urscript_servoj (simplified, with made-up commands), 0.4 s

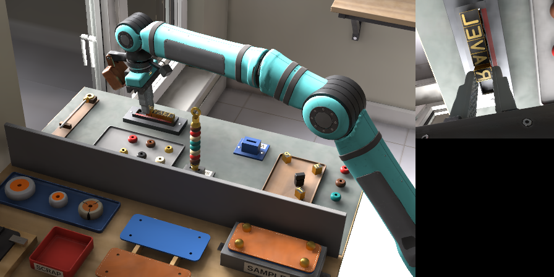R joints 4 37 55 -1 95 -10, 977 -60 47, -12 -1 -99, -12 99 0, 19. Base. Camera 137 1263 1127, 35 -71 -60, -89 -46 3
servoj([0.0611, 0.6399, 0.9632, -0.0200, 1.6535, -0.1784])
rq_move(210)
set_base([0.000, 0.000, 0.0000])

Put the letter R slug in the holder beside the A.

servoj([0.0620, 0.6352, 0.9873, -0.0200, 1.6336, -0.1789])
rq_move(229)
set_base([0.000, 0.000, -0.0002])
